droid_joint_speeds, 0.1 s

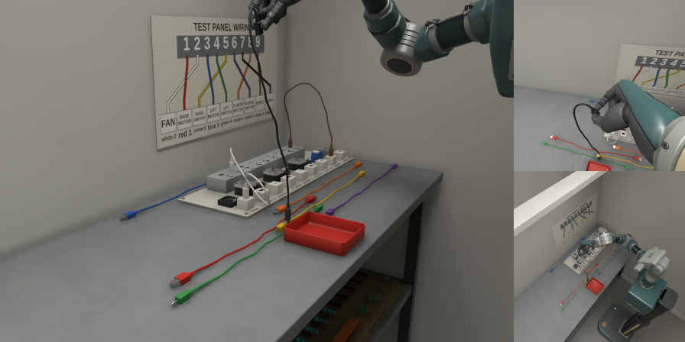R joints 67 30 -44 120 53 -90 87, 521 35 409, 6 60 -80, 99 -10 0, 1, tips 15 35 124, 16 57 125, 7 45 63, -10 43 56, -22 42 51. Torso joints 779. Base. Camera 13 854 399, 51 -81 -28, -85 -53 1

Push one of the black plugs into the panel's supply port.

[-0.16, 0.49, 0.69, 0.17, 0.96, 0.25, -0.51, 1.00, 0.000, 0.000, 0.000, 0.000, 0.000, 0.000, 0.000, 0.000, 0.000, 0.000, 0.000, 0.000, 0.000, 0.000, 0.000, 0.000, 0.000, 0.000, 0.00]
